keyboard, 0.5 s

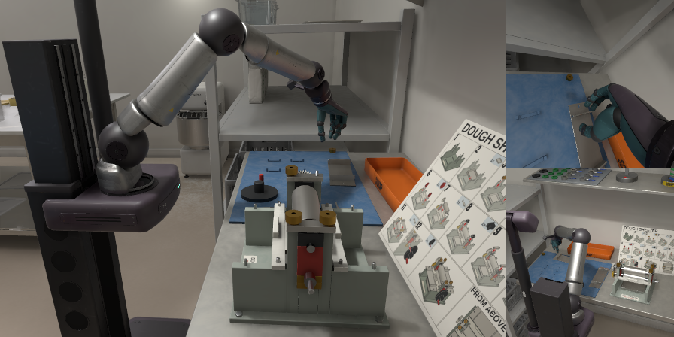R 239 328 1195, -1 100 0, 76 1 65, 35, tips 15 22 124, 24 72 126, 6 72 125, -10 40 66, -21 39 60. Base. Camera 439, -1 34 94, 100 2 0

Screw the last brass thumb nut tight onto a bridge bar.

> d33 f25 w96 q10 x1
